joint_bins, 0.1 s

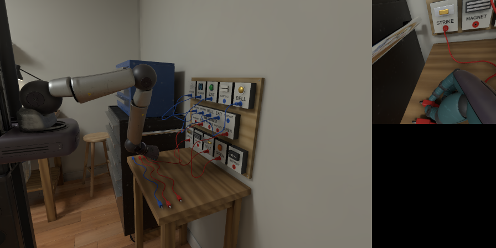R joints 9 77 25 109 -21 -48 31, 509 234 13, 8 72 -69, 99 -12 0, 1, tips 16 35 124, 16 56 125, 6 44 72, -10 41 63, -21 40 57. Torso joints 729. Base. Camera 200 -785 456, 46 86 -23, 89 -46 4

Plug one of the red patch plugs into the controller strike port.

129 122 129 133 131 129 128 0 127 124 129 127 131 129 128 128 127 128 128 127 128 128 127 128 128 128 128
